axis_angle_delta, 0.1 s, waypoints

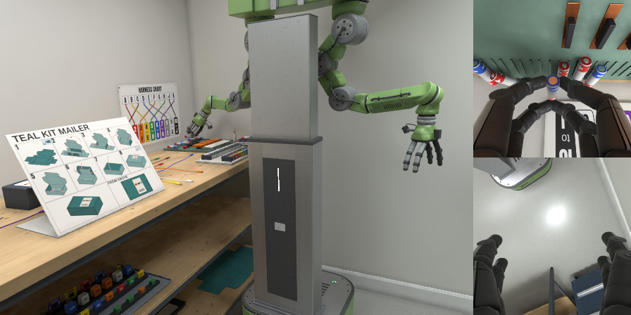R 40 -478 37, 0 0 -100, 89 -46 0, 126, tips 18 -74 147, 18 74 147, -18 74 147, -18 -74 147. L 263 805 67, -6 64 -77, -100 -10 0, 11, tips 19 14 145, 18 -13 146, -18 -5 145, -18 5 145. Base. Camera -1335 -569 370, 82 54 -22, 54 -84 -5

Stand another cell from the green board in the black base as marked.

right position: 0.0 -0.1 0.0; rotation: 0.98 -0.18 0.01 0.1
left position: 0.2 -2.2 5.0; rotation: -0.80 -0.49 0.34 5.3; gripper: 0.0; thumb: 0.0 -2.9 -1.7; index: 0.0 4.2 -2.8; middle: 0.0 3.7 -2.9; ring: 0.0 -3.8 -3.0
base: 0.0 0.0 0.0
